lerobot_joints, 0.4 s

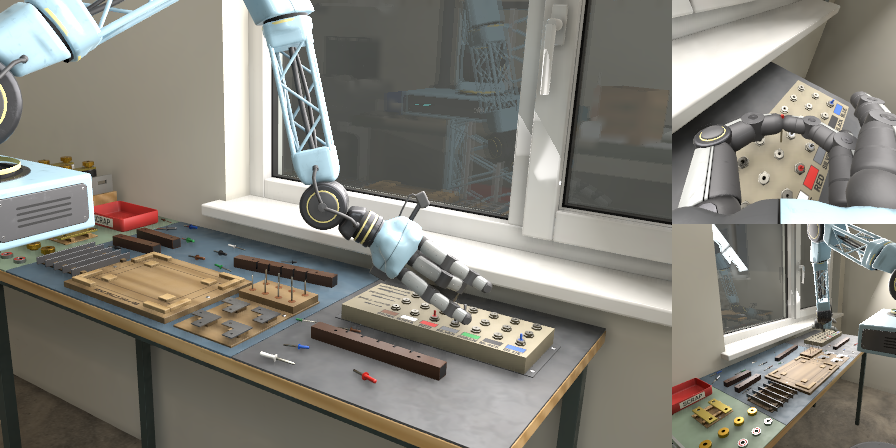R joints 18 56 -17 118 32 -48 92, 616 -514 85, 38 -80 -46, -87 -48 11, 0, tips 0 -13 158, 30 95 176, 0 7 160, -30 95 176. Torso joints 513. Camera -449 -945 509, 80 53 -27, 55 -83 2
{"j1.pos": 18.4, "j2.pos": 55.5, "j3.pos": -16.7, "j4.pos": 118.0, "j5.pos": 32.4, "j6.pos": -48.4, "j7.pos": 91.5, "grip.pos": 0, "thumb_x.pos": 0.0, "thumb_y.pos": -12.7, "thumb_z.pos": 157.6, "index_x.pos": 30.3, "index_y.pos": 94.9, "index_z.pos": 176.0, "middle_x.pos": 0.0, "middle_y.pos": 6.8, "middle_z.pos": 159.7, "ring_x.pos": -30.3, "ring_y.pos": 95.0, "ring_z.pos": 176.2, "t1.pos": 512.7}

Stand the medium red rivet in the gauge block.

{"j1.pos": 18.0, "j2.pos": 54.9, "j3.pos": -16.3, "j4.pos": 118.8, "j5.pos": 33.4, "j6.pos": -46.7, "j7.pos": 91.0, "grip.pos": 0, "thumb_x.pos": 0.0, "thumb_y.pos": -8.8, "thumb_z.pos": 155.1, "index_x.pos": 30.3, "index_y.pos": 94.6, "index_z.pos": 176.1, "middle_x.pos": 0.0, "middle_y.pos": 0.7, "middle_z.pos": 156.2, "ring_x.pos": -30.3, "ring_y.pos": 94.9, "ring_z.pos": 176.3, "t1.pos": 512.7}
